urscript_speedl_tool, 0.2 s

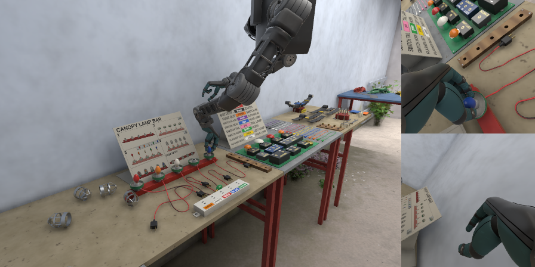R 29 260 1460, -57 81 -12, -79 -58 -19, 16, tips 15 25 125, 15 69 126, 7 44 74, -10 40 66. L 36 505 1207, -26 94 -23, -72 -34 -60, 18, tips 15 -29 124, 24 -62 125, 6 -63 125, -10 -43 55. Base. Camera 588, -1 32 95, 100 2 0

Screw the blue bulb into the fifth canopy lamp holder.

speedl(in_tool([0.000, 0.000, 0.000, 0.00, 0.00, 0.00]), a=5) # right
rq_move(212) # right
set_thumb([0.000, 0.000, 0.000]) # right
set_index([0.000, 0.000, 0.000]) # right
set_middle([0.000, 0.000, 0.000]) # right
set_ring([0.000, 0.000, 0.000]) # right
speedl(in_tool([0.005, 0.001, 0.001, -0.01, -0.65, 1.83]), a=5) # left
rq_move(246) # left
set_thumb([-0.001, 0.015, 0.005]) # left
set_index([-0.001, -0.005, 0.002]) # left
set_middle([0.002, -0.012, 0.003]) # left
set_ring([0.000, 0.000, 0.000]) # left
set_base([0.000, 0.000, 0.00])
